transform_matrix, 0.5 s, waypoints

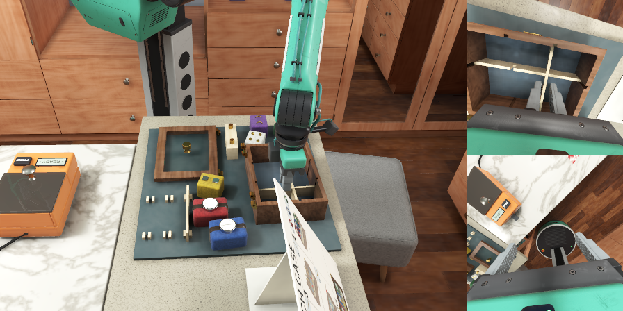R 575 60 347, 0 0 -100, 0 -100 0, 110. L 351 755 69, 0 0 -100, 78 62 0, 16. Base. Camera 1043 1043 796, -64 -40 -66, -54 84 1
right matrix: 1.000 0.000 -0.002 0.575 0.000 -1.000 -0.002 0.060 -0.002 0.002 -1.000 0.347; gripper: 0.110
left matrix: -0.622 0.783 -0.001 0.351 0.783 0.622 -0.005 0.755 -0.003 -0.004 -1.000 0.069; gripper: 0.016
base: 0.000 0.000 0.000

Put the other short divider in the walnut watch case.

right matrix: 1.000 0.000 -0.003 0.575 0.000 -1.000 0.000 0.060 -0.003 0.000 -1.000 0.347
left matrix: -0.253 0.968 -0.001 0.392 0.968 0.253 -0.003 0.709 -0.003 -0.002 -1.000 0.099; gripper: 0.019
base: 0.000 0.000 -0.001
